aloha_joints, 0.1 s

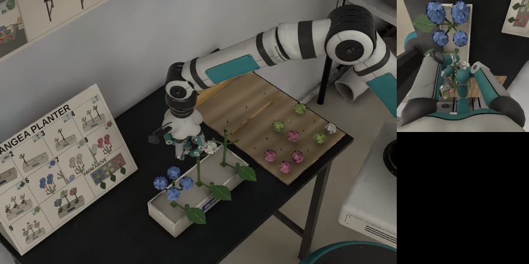R joints -21 32 91 0 57 90, 605 209 227, 0 0 -100, 36 -93 0, 34, tips 0 -24 147, -11 5 124, 18 21 148, 12 -18 98, -26 -9 147. Torso joints 672. Base. Camera 37 1121 1545, 32 -56 -76, -87 -49 0
[-0.366, 0.564, 1.582, -0.002, 0.996, 1.573, 0.21, 0.000, -0.024, 0.147, -0.011, 0.005, 0.124, 0.018, 0.021, 0.148, 0.012, -0.018, 0.098, -0.026, -0.009, 0.147, 0.672, 0.000, 0.000, 0.000]

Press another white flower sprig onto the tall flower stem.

[-0.366, 0.564, 1.582, -0.003, 0.995, 1.574, 0.21, 0.000, -0.024, 0.147, -0.012, 0.005, 0.123, 0.017, 0.021, 0.148, 0.012, -0.017, 0.101, -0.028, -0.010, 0.147, 0.672, 0.000, 0.000, 0.000]
